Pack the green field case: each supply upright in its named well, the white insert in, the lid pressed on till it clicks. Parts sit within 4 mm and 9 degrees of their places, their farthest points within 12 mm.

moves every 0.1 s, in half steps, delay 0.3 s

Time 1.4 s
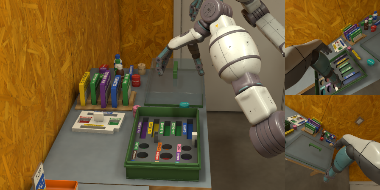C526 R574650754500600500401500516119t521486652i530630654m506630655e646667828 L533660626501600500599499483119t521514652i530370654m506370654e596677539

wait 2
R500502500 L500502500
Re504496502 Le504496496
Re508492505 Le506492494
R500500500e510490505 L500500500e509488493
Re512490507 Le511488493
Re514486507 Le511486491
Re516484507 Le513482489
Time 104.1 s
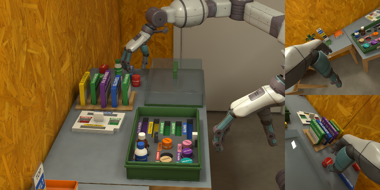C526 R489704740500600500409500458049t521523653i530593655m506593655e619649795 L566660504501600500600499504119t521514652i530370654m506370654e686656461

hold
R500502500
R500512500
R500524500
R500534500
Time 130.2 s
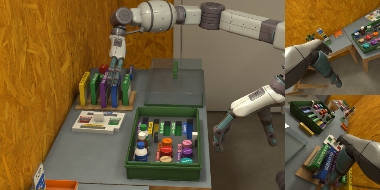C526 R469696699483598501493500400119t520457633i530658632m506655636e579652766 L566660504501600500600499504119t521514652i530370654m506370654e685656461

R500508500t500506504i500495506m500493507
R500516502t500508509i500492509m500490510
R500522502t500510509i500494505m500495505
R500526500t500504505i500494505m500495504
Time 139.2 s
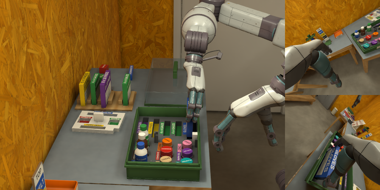C526 R543699625481598500496500400119t521474644i530639648m506639650e577640762 L566660504501600500600499504119t521514652i530370654m506370654e685656461

hold
hold
R502502500498498498500e502496502
R504506500
R502510500498500498500
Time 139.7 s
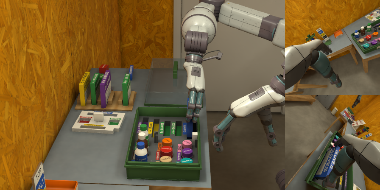C526 R543699625481598500496500400119t523474645i530639648m506639651e577640762 L566660504501600500600499504119t521514652i530370654m506370654e685656461

R500514500
R500512500
R500508500t498501500i500497501
hold
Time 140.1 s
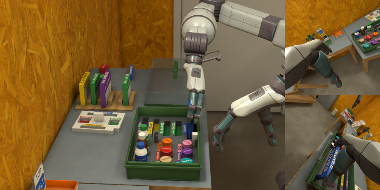C526 R544700625483599499497498400119t522474645i530639648m506639651e577640762 L566660503501600500600499504119t521514652i530370654m506370654e685657461

hold
hold
R500508500
R500516500t496501501i499498501m501497501
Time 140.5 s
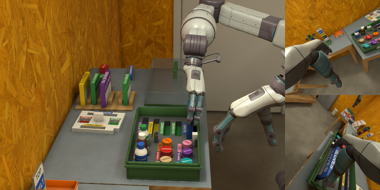C526 R544702625483599499497498400119t522474645i530638649m506639651e577642762 L566660504501600500600499504119t521514652i530370654m506370654e685657461

R500518500t499500500i500499500m500499500
R500516500t501500500i500501500m500500499
Rt502500499i500501499m500501499
Rt502499499i500501499
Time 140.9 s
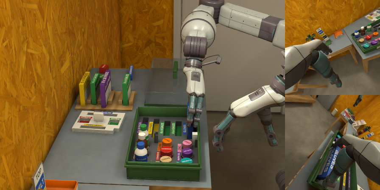C526 R544704625483599499497498400119t520473645i530638649m506640651e577643762 L566660504501600500600499504119t521514652i530370654m506370654e685657461

Rt499498499i500501499m500501499
Rt500497498i500503498m500503498
Rt497493496i500508494m500508493
Rt499494496m500509492
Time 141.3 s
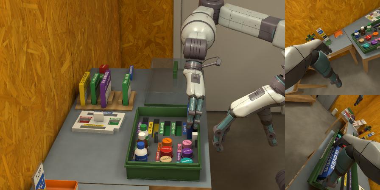C526 R544706625483599499497499400119t523472644i530640647m506641649e577644762 L566660504501600500600499504119t521514652i530370654m506370654e685657461

Rt500497498m500505495
R500498500t501501501i499502499m500501499
R500488502
R496476506500502500500t500501501
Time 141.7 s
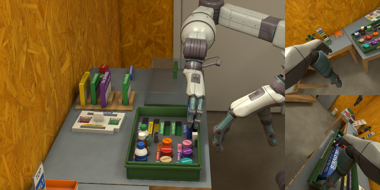C526 R544706625483599499497498400119t521465640i531647642m506649642e577644762 L566660504501600500600499504119t521514652i530370654m506370654e685657461

R485460515500510498500m500499500e511474509
R474450526500518498500
R463448542500528498500
R454456553500534496500t500502500i500496502m500498501
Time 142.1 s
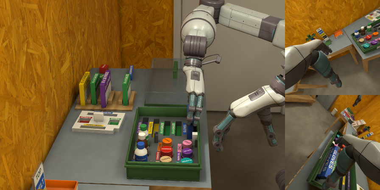C526 R543702626483599499495498400119t521467641i530648642m506649642e577643762 L566660503501600500600499504119t521514652i530370654m506370654e685657461

R450462557500536496500t500505503i500493505m500495505
R448472557500536496500t500508505i500490507m500491507e526486524
R448476557500536498500t500510507i500489508m500489508e527482522
R450478555498536498500t500509505i500488507m500488507
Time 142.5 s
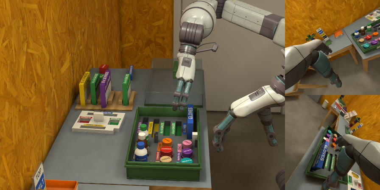C526 R535692635486599502474499403119t521469642i530646643m506648643e582638767 L566660504501600500600499504119t521514652i530370654m506370654e685656461

R450482557498538498500t500505502i500488506m500489505
R450486557500538498500i500488504m500489503
R450488557500536498500t500504502i500489502m500489501e517492513
R448488557498536498500t500507504i500490501m500490501e515492511
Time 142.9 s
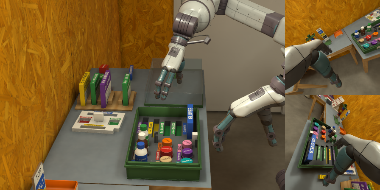C526 R524687647490599505449499414119t521479648i530633652m506635652e588635772 L566660503501600500600499504119t521514652i530370654m506370654e685656461

R450488557498536498500t500510504i500491499m500490500e513492509
R450490557498536498500t500511503i500491499m500490500
R450494557498536498500t500510502i500490500m500489500
R448494557498536500500t500509500i500490500m500489500
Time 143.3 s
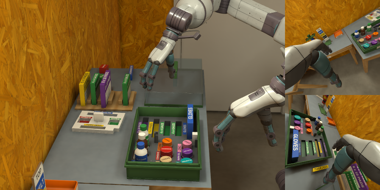C526 R513684660494600506427499431115t521484651i529619655m506621654e592634775 L566660503501600500600499504119t521514652i530370654m506370654e685656461

R450496557498536500500t500509500i500489500m500489500
R450496557498536498500t500510500i500489500m500489500e502494500
R450498557498538498500t500511500i501489500m500489500e500490498
R450500555498538500500t500511500i501489500m500489500e498496498
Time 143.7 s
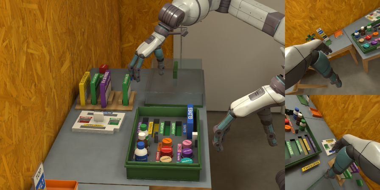C526 R502683672497600505411499454089t521497653i529606655m506608654e594634776 L566660504501600500600499504119t521514652i530370654m506370654e685656461

R450504557498536500500t500512500i500489500m500489500e496496496
R452508557498534500500t500511500i500489500m500489500
R454508551498532502500t500512500i500495500m500489500
R461514543500530502500t500511500i500495500m500495500
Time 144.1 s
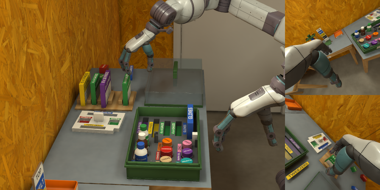C526 R491682684500600502402500480063t521510653i530593654m506594654e594633776 L566660503501600500600499504119t521514652i530370654m506370654e685656461

R470518534500524500500t500511500i500497500m500496500
R478522527500516500500t500511500
R487522515500508502500t500501500i500498500m500498500
R496518506500504502500t500502499i500496499m500498499
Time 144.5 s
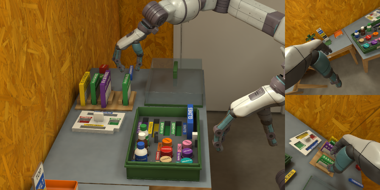C526 R482684695500600501400500503039t521524653i530584655m506583654e592633775 L566660504501600500600499504119t521514652i530370654m506370654e685656461

R500512500t500502500i500499500m499500500
R500506500t500501500m500501500
R500502500t500504500i500499500m500499500
Rt500501500i500501500m501500500
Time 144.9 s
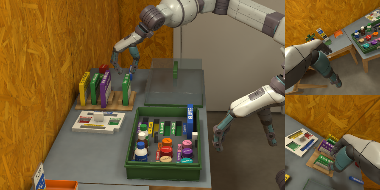C526 R479689697500600500400500509031t521529653i530580654m506581654e591635775 L566660504501600500600499504119t521514652i530370654m506370654e685656461

hold
Rt500504500i500499500m500499500
R500502500t500502500i500501500m500501500
R500514500
R500528498e496504498
R500538500e496506498
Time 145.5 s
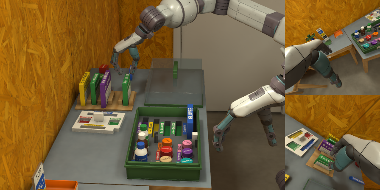C526 R479689697500600500400500509028t521533653i530581654m506581654e591636775 L566660504501600500600499504119t521514652i530370654m506370654e685656461

R500538500t500501500i500499500m500499500
R500532500t500504500i500496500m500496500
R500518500500500500500
R500510500t500504500i500496500m500496500
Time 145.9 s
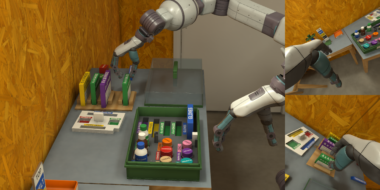C526 R479693697500600500400500509027t521534653i530582654m506582654e591637775 L566660504501600500600499504119t521514652i530370654m506370654e685656461

Rt500504500i500496500m500496500
Rt500499500i500496500m500496500
Rt500501500i500499500m499500500
Rt500505498i500499499m500500499
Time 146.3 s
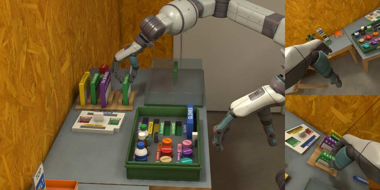C526 R479699697500600500400500509020t522538653i530578654m506578654e591639775 L566660504501600500600499504119t521514652i530370654m506370654e685657461

Rt501507498i500499499
Rt501507498i500497499m500498499
Rt500505499i500496499
hold
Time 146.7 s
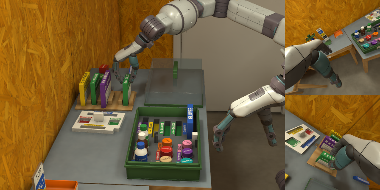C526 R479699697500600500400500509019t521538653i530577655m506577654e591639775 L566660504501600500600499504119t521514652i530370654m506370654e685657461

hold
R500496500
R500488500
R500478500
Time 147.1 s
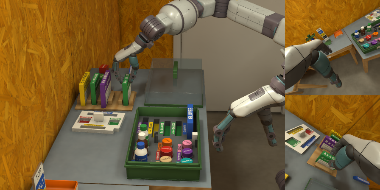C526 R479699697500600500400500509017t522539653i530577654m506577654e591639775 L566660504501600500600499504119t521514652i530370654m506370654e685657461

R502472500
R502474500
R500482500
hold
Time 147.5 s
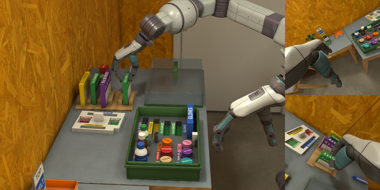C526 R479697697500600500400500509017t521539653i530577654m506577654e591638775 L565660504501600500600499504119t521514652i530370654m506370654e685657461

hold
hold
hold
R500490498e500490498
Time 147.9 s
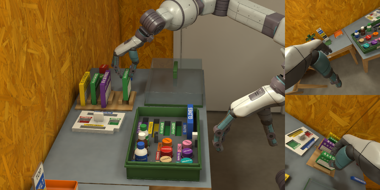C526 R479693697500600500400500509017t521539653i530577654m506577654e591637775 L566660504501600500600499504119t521514652i530370654m506370654e685657461

R502478496e502484498
R509460487e497480492
R518452471e499476492
R530446446
R541452427
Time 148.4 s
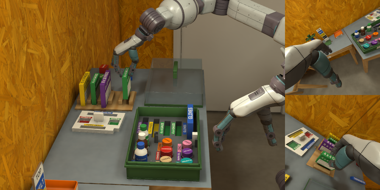C526 R479690697500600500400500509017t521539653i530577654m506577654e591635775 L565660504501600500600499504119t521514652i530370654m506370654e685656461

R546462413
R550472409e478468468
R550482407e476470466
R552486409e474470462
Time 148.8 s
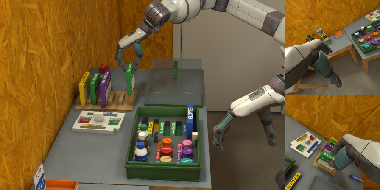C526 R486680687499600500400499509017t521539653i530577654m506577654e590630772 L566660504501600500600499504119t521514652i530370654m506370654e685657461

R552494407
R553494405
R552500407e467476450
R550506407500498500500e468474446
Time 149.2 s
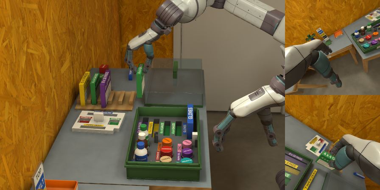C526 R497676667499600500400499509017t521539653i530577654m506577654e585624765 L566660503501600500600499504119t521514652i530370654m506370654e685656461

R550512407e464482441
R550522411e462492439
R545530421e466494444
R539538434e469500450
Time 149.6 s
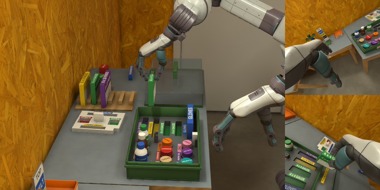C526 R507675650499600500400499509017t521539653i530577654m506577654e578619754 L565660504501600500600499504119t521514652i530370654m506370654e685656461

R525544454e474510464
R516546471e480518477
R509540487e487516487
R502530496e494510498
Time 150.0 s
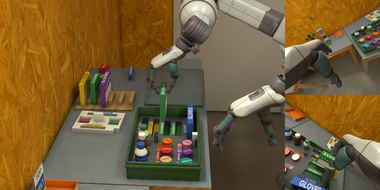C526 R518682630499600500400499509017t521539653i530577654m506577654e570618741 L565660503501600500600499504119t521514652i530370654m506370654e685656461

R502520498
R502512498
R500506500
hold
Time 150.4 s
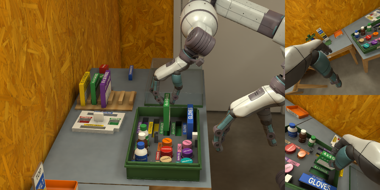C526 R520690626499600500400499509017t521539653i530577654m506577654e567621738 L565660504501600500600499504119t521514652i530370654m506370654e685656461

hold
hold
R500506498
R500512498
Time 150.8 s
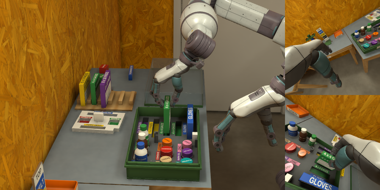C526 R521692626499600500400499509017t521539653i530577654m506577654e566622738 L566660503501600500600499504119t521514652i530370654m506370654e685656461

R500516500
R500516500
R500512500
R500508500
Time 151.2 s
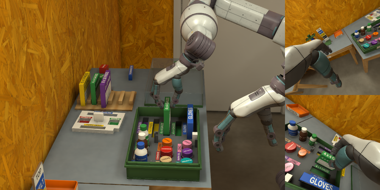C526 R521694626499600500400499509017t521539653i530577654m506577654e566622737 L566660503501600500600499504119t521514652i530370654m506370654e685656461

R500504500
hold
hold
R500508500
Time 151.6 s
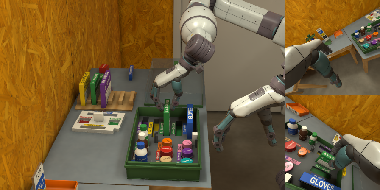C526 R520696626499600500400499509017t521539653i530577654m506577654e566624737 L566660504501600500600499504119t521514652i530370654m506370654e685656461

R500516500t500504499
R500518500t500501500i500499500m500499500
R500514500t500499500i500501500m500501500
R502508500
Rt500499500i500501500m500501500
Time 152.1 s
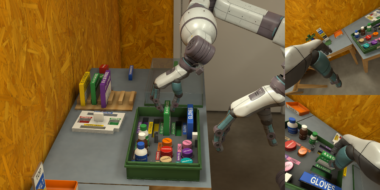C526 R520698626499600500400499509017t521539653i530577654m506577654e565625737 L566660504501600500600499504119t521514652i530370654m506370654e685656461

Rt500499500i500501500m500502500
Rt500497500i500503500m500503500
Rt500496500i500504500m500504500
Ri500504500
